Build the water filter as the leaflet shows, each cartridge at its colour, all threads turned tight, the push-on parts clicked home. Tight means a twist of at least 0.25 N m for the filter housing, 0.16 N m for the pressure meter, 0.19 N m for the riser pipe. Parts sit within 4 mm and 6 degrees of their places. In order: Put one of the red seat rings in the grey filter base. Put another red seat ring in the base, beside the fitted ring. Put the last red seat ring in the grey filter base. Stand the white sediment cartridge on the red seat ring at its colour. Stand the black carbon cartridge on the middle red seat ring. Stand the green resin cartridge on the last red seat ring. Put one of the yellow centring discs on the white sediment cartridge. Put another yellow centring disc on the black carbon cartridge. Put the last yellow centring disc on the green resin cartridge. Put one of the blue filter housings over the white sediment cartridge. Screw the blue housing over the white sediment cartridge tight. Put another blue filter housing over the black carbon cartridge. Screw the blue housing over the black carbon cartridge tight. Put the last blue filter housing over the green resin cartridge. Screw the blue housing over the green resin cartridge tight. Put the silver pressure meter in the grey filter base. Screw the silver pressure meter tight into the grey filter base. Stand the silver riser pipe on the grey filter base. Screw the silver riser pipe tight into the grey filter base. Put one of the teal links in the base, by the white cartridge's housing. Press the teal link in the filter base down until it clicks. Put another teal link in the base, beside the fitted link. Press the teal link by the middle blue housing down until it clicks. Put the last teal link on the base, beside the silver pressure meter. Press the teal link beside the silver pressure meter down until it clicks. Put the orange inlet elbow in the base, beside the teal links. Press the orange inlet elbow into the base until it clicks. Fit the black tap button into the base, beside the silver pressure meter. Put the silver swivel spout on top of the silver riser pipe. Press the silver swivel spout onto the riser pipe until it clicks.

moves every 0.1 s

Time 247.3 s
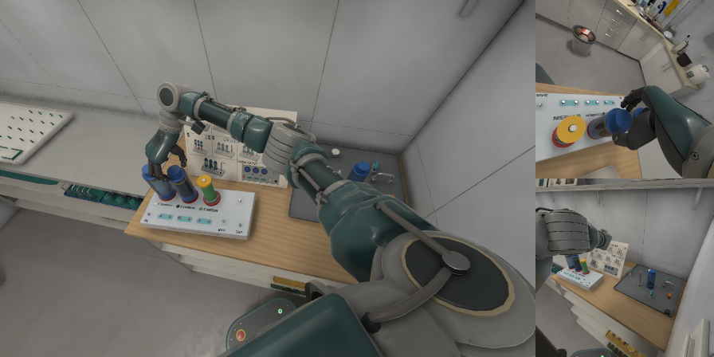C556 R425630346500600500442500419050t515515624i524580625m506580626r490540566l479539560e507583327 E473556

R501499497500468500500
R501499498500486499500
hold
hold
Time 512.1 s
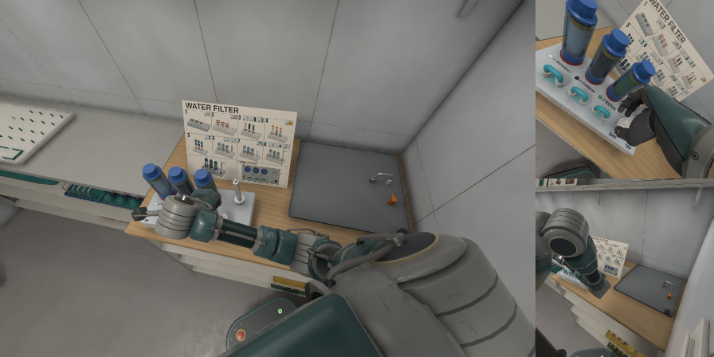C555 R450648318502600495501505600026t515526624i525567626m505567626r490541563l479539558e528631284 E473556

R529499486493476496500m500501500e542497509
R528500487493476496500t500501500i499500499m501499499
R527500490494476495500i499499500r500499501
R527501492495475494500
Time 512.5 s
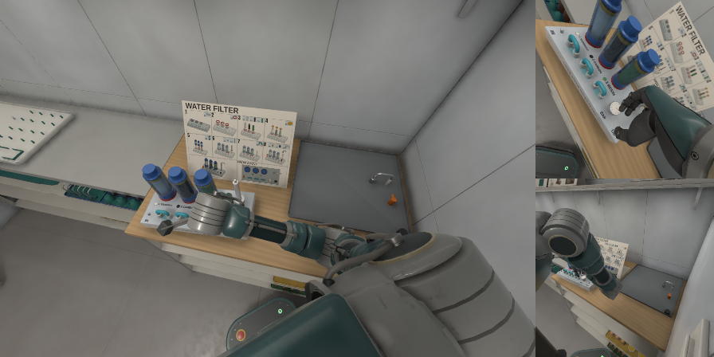C555 R464648313512599488465515592029t515525624i524569625m506569625r490541565l479539560e544629288 E473556

R527500495495475494500
R527500498495476494500
R526500502496476494500
R526501504497476493500
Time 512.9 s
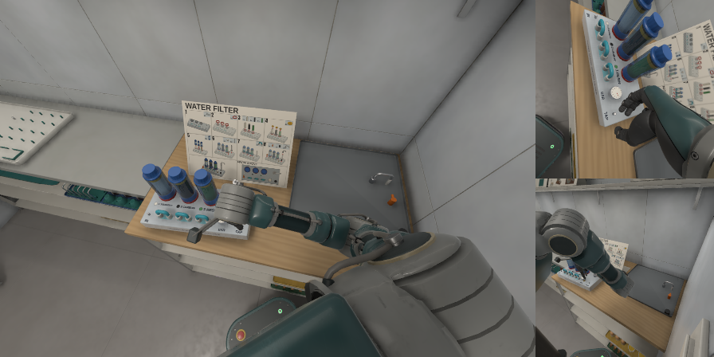C555 R474648312523597488440523577028t515525624i524569626m507568625r490540566l479539560e557624293 E473556

R525500508497476493500
R525500510498476493500
R524500514498476493500
R524500516499476493500
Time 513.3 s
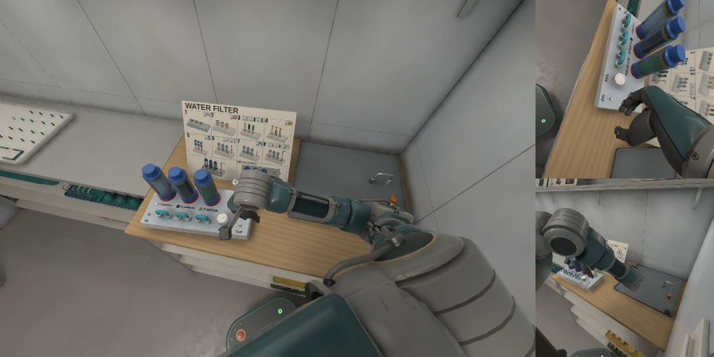C555 R485648316535594496421532552028t515525624i524569626m507568625r490540566l479539560e568616299 E473556

R524500519500476493500
R525501520501476492500
R527502521501477493500
R526504520501480494500
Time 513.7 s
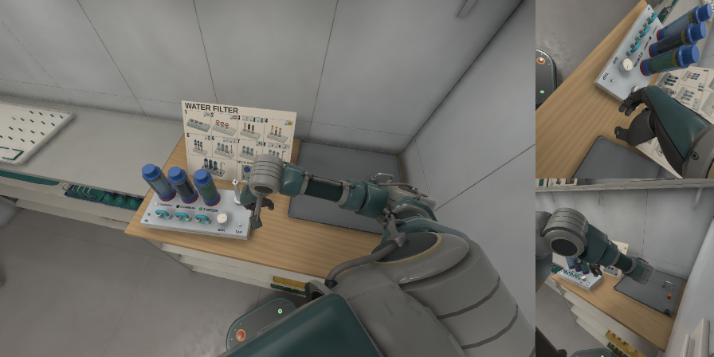C555 R496649326544589511411541520028t515525624i524569626m507568625r490540566l479539560e576606304 E473556

R520506515501485496500
R512506509501491497500
hold
R501501500
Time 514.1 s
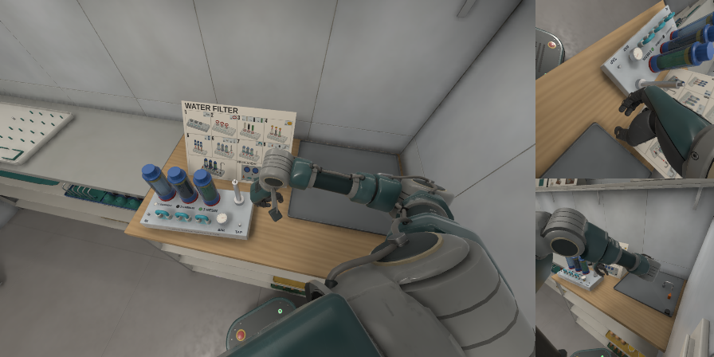C555 R502651331546587519411545507028t515525624i524568626m507568625r490540566l479539560e581602304 E473556

R499500498500500500500
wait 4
R499499499
hold
hold
hold
Re499507494
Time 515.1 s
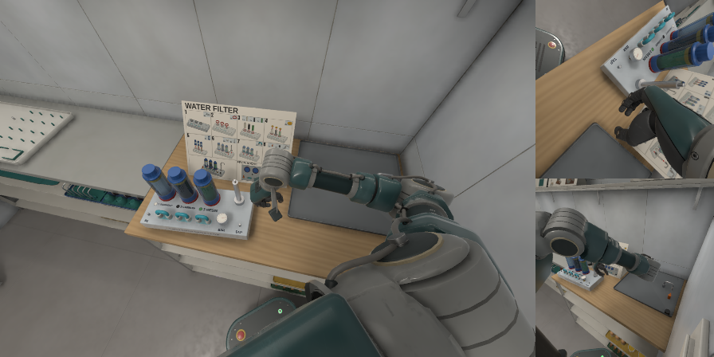C555 R502651331546587518411545507028t515525624i524568626m507568625r490540566l479539560e581602304 E473556

Re494520484
R499500498e489530476
Re485532472
Re482532471
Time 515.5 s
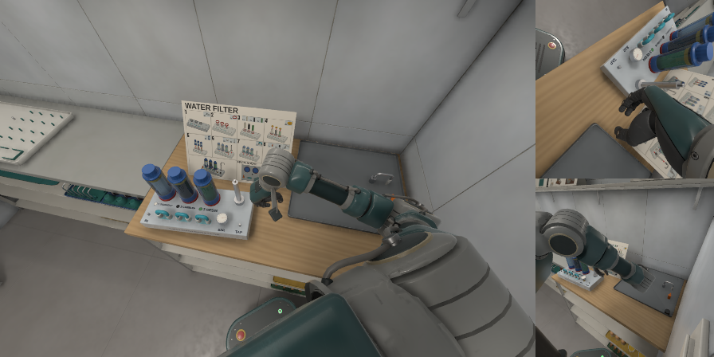C555 R502651331545587518411545507028t515525624i524568626m507569625r490540566l479539560e577612296 E473556

Re478531470
Re475531470
Re471529470
Re468526470
